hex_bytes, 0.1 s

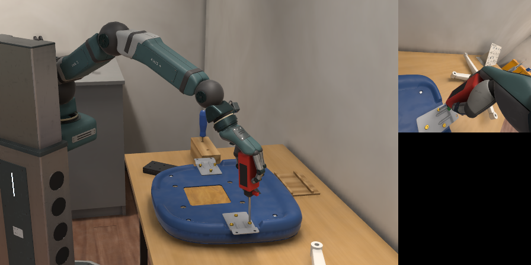R 147 569 1254, 11 99 7, 69 -2 -72, 35, tips 17 20 124, 20 71 125, 4 71 125. Base. Camera 787, 1 34 94, 100 -3 0

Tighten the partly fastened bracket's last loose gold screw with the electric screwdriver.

800800800800800800C9B800800800800800800800800800800800800
